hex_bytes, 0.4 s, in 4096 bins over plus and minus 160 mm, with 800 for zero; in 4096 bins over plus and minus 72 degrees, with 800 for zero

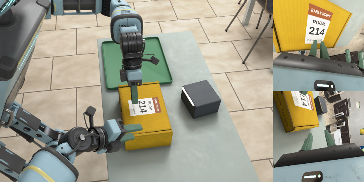R -9 754 534, 75 45 48, 49 -87 6, 40. L -8 793 705, 5 91 -42, 14 -42 -90, 12. Base. Camera 916, 0 73 69, 100 0 0

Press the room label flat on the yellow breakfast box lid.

800800800800800800A1D8475BF4B77FE8097F7A37800800800
